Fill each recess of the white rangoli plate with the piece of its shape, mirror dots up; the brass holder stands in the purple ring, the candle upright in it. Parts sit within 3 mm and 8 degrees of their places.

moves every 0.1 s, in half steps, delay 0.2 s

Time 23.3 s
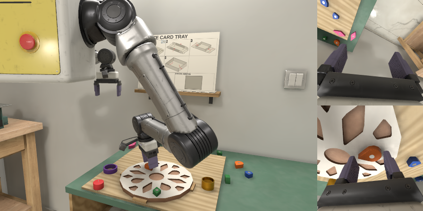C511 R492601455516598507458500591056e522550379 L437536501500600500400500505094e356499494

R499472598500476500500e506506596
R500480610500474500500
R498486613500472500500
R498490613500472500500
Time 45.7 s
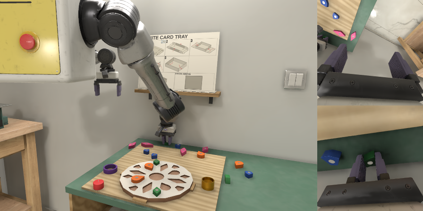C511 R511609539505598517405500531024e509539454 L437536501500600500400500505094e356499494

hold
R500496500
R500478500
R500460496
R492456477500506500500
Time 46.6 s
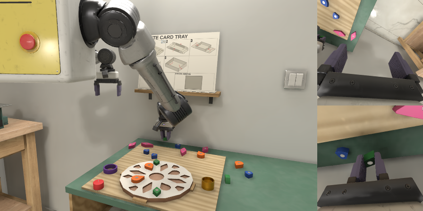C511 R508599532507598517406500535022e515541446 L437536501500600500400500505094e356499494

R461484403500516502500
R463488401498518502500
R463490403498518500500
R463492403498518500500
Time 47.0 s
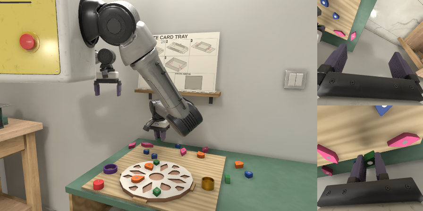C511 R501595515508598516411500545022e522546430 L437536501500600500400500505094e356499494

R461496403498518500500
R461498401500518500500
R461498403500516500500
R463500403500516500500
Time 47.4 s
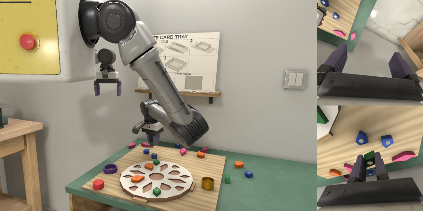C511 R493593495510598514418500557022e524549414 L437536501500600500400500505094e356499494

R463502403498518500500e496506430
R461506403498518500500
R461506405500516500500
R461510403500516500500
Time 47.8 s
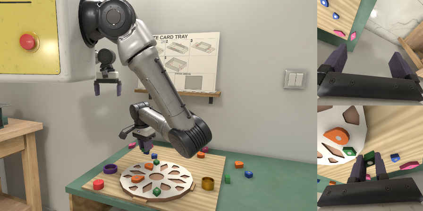C511 R485593474512598513425500567022e523552398 L437536501500600500400500505094e356499494

R463512403500516500500
R466514411500516502500
R469516420500516500500e484492435
R474518434498512500500e485492449
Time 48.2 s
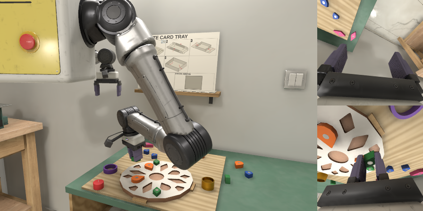C511 R477594453513598512434500575022e519552382 L437536501500600500400500505094e356499494

R479520450498508500500e488494459
R489522471500506500500
R497520488
R500510500
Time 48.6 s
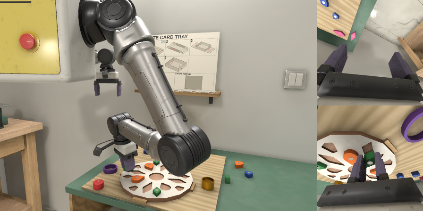C511 R471599438514599510442500581022e516551370 L437536501500600500400500505094e356499494

R500504500
hold
hold
hold
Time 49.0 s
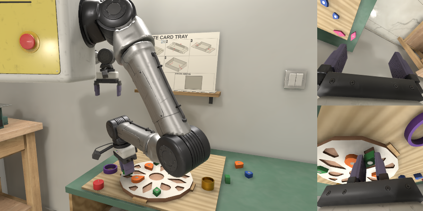C511 R471601437514598510443500582022e515550369 L437536501500600500400500505094e356499494

R500504500
R500508500
R500510500
R500510500
R500508500
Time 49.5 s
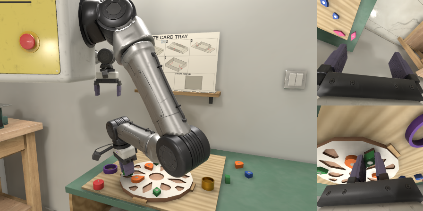C511 R471602437514598510443500582022e515550368 L437536501500600500400500505094e356499494

R500508500
R500508500
R500508500
hold
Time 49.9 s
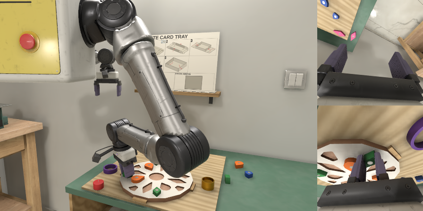C511 R471604437514598510443500582022e514551368 L437536501500600500400500505094e356499494

R500502500
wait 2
R500500500500500500510
R500500500500500500506
hold
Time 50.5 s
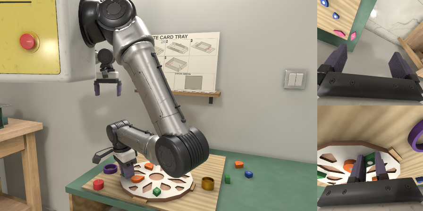C511 R471605437514598510443500582022e514551368 L437536501500600500400500505094e356499494

hold
R500496500
R500478500
R508464501500494502500
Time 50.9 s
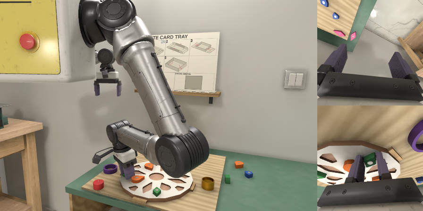C511 R471605437514598510443500582028e514551368 L437536501500600500400500505094e356499494

R535466505502476504500
R563474508505456506503e600440517
R585480511505444508500e629410527
R595484512505436510500e634384534
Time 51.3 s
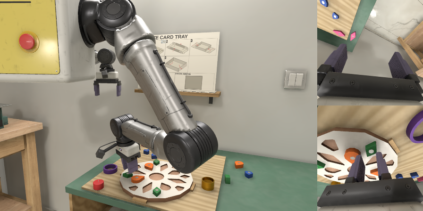C511 R475598438511599513433498574028e520548369 L437536501500600500400500505094e356499494

R597488511505434510500e626366543
R597492511503434512500
R597494511501434512500
R597494509499434512500
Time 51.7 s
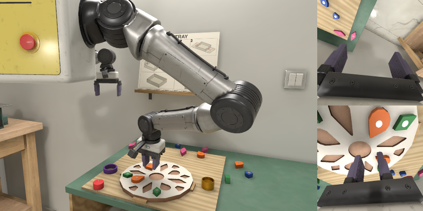C511 R495595440497598518407491535031e547525375 L437536501500600500400500505094e356499494

R593496508499434512500
R591498510499438512500
R587500508497444508500
R579500505497448506500
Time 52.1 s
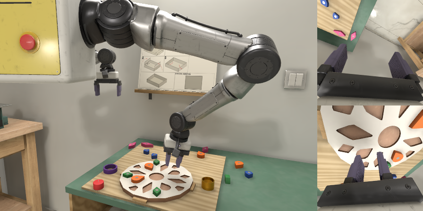C511 R516594441480597512402482488031e563495390 L437536501500600500400500505094e356499494

R575502503497448508500
R579502503495446508500
R583504505493444507500
R589506504493438507500
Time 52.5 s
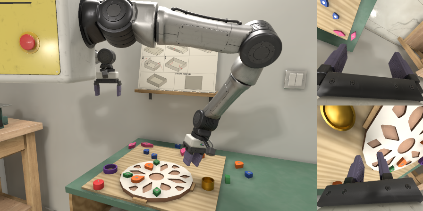C511 R533595443472596500415476452031e565486396 L437536501500600500400500505094e356499494

R595508504491434507500
R599510505491432507500
R597516505490434505500
R585520503490442501500
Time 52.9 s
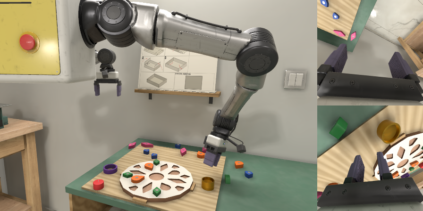C511 R553596443471594481446468422031e564491396 L437536501500600500400500505094e356499494

R566522502492454499500
R538526499494472499500
R513528493498486498500
R501518494
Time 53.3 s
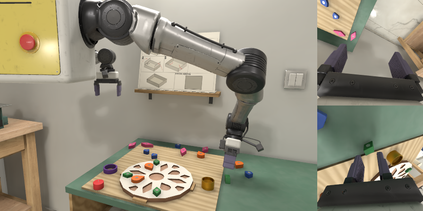C511 R569599444478592467477463410031e561504399 L437536501500600500400500505094e356499494

hold
hold
R500500500
R500502498
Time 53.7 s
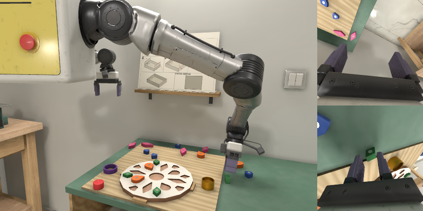C511 R570603443481592465483462409031e559508400 L437536501500600500400500505094e356499494

R499510494500498500500
R497518492500496500500
R495522490
R495520492
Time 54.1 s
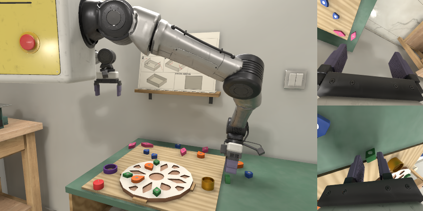C511 R570604442481592465484462409031e559508400 L437536501500600500400500505094e356499494

R497516494
R500510496
hold
R500502500
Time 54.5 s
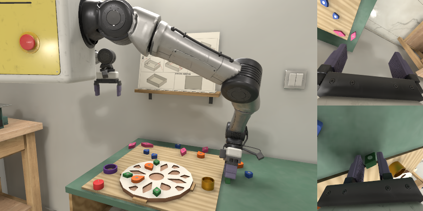C511 R569608441482592465484462409031e558511400 L437536501500600500400500505094e356499494

R500500500500500500469
hold
hold
hold
hold
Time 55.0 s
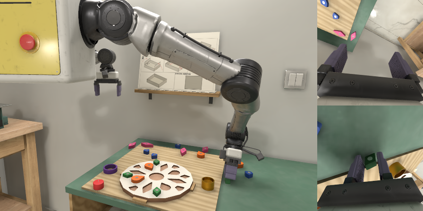C511 R569608441482592465484462409031e558511400 L437536501500600500400500505094e356499494

hold
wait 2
R500492500
R500484500500500496500
R500478500500500474500
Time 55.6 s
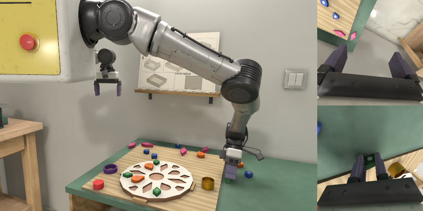C511 R569608441482592465484462409022e558511400 L437536501500600500400500505094e356499494

R500480500502500450500
R496484500503500440500
R496488498501500440500
R496494498501500438500
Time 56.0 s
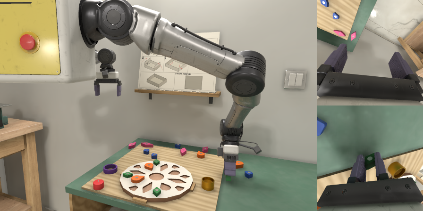C511 R570604441500594465477466409022e561505398 L437536501500600500400500505094e356499494

R496496500502500436500
R496498502502500436500
R498500502502500436500
R498508500503500438500
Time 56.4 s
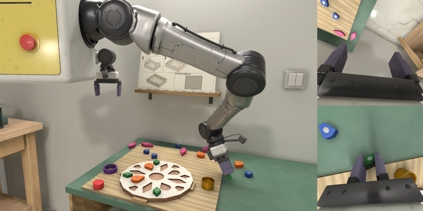C511 R569603440536587465466478409022e560507399 L437536501500600500400500505094e356499494

R496512500501500442500
R496512500501500462500
R498512500
R504510500
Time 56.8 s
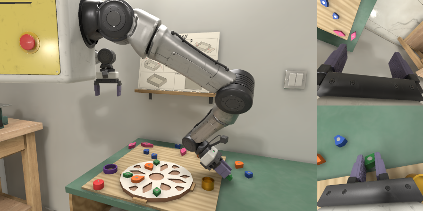C511 R568603441571562466460497409022e553520401 L437536501500600500400500505094e356499494

R502508500500500500500
R498506500
hold
hold
